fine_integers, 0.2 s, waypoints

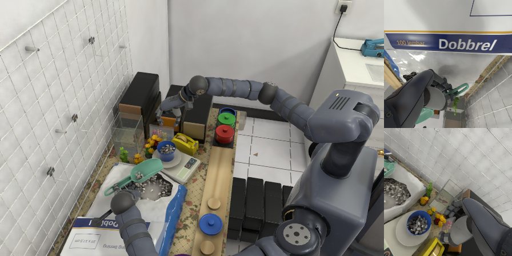R 677 -112 189, 4 4 -100, 93 37 5, 44, tips 15 17 124, 24 76 125, 6 77 125, -9 40 66, -21 39 60. L 685 210 113, 84 -51 -18, 34 23 91, 0, tips 20 -40 123, 24 -53 125, 5 -52 126, -12 -51 120, -26 -51 109. Base. Camera 125 691 1044, 36 -65 -67, -86 -50 3
67660,-11203,18879,17551,25934,886,4393,1520,1725,12438,2357,7580,12534,635,7655,12529,-945,4016,6603,-2072,3920,5970,68463,20997,11255,13546,11537,4605,0,2004,-3987,12349,2381,-5300,12504,516,-5207,12563,-1159,-5140,12002,-2643,-5114,10861,0,0,0

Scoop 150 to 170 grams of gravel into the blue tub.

67654,-11227,18882,17552,25932,889,4431,1496,1669,12435,2359,7507,12533,633,7684,12526,-975,4089,6586,-2099,3927,5918,69367,20093,12160,13917,11036,6070,0,1932,-6821,10937,1978,-3400,11604,502,-4172,11990,-1131,-4864,11873,-2729,-5029,10829,-12,0,-3
